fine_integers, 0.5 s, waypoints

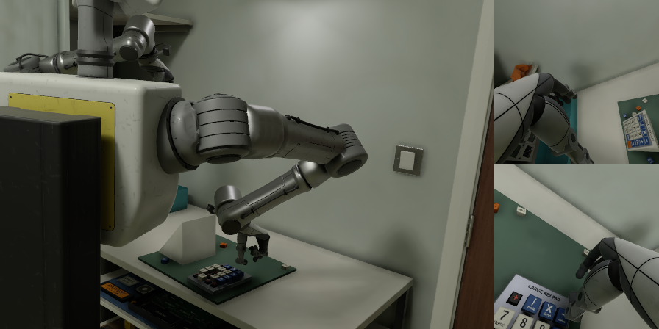R 566 -165 56, -1 0 -100, 86 -52 -1, 13, tips 16 30 122, 18 72 123, 7 47 80, -11 43 71. L 591 159 493, 0 0 -100, -100 0 0, 104, tips 9 10 133, 25 -112 135, 6 -113 135, -11 -113 131. Base. Camera -667 -537 621, 93 30 -20, 32 -94 7
56577,-16550,5621,-27365,-15421,150,1326,1627,2988,12224,1766,7176,12345,698,4692,8033,-1076,4301,7131,59131,15922,49287,22203,-22207,-32,10370,877,991,13309,2492,-11246,13485,648,-11256,13531,-1139,-11329,13127,0,0,0

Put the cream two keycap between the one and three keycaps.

65296,-23452,3993,-26931,-16085,20,1332,1665,3026,12196,1770,7132,12374,695,4706,8058,-1079,4306,7078,59068,15897,49318,22201,-22202,-38,10370,877,990,13309,2492,-11246,13485,648,-11255,13531,-1139,-11329,13127,1,-3,-1
